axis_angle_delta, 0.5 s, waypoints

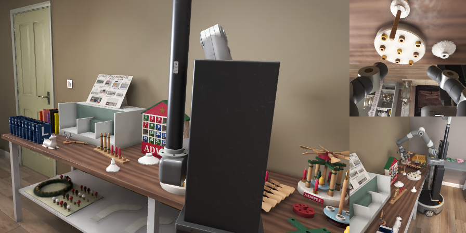R 512 81 258, -41 27 -87, -44 -90 -7, 60, tips 0 -43 176, 30 124 157, 0 40 178, -30 125 157. Base. Camera -684 -17 517, 95 27 -16, 28 -96 5

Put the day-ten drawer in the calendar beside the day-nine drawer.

position: 4.3 -6.4 -3.4; rotation: 0.01 0.00 1.00 32.8; gripper: 6.1; thumb: 0.0 -0.1 0.0; index: 0.0 0.0 0.0; middle: 0.0 0.0 0.0; ring: 0.0 0.0 0.0
base: 0.0 0.0 0.0
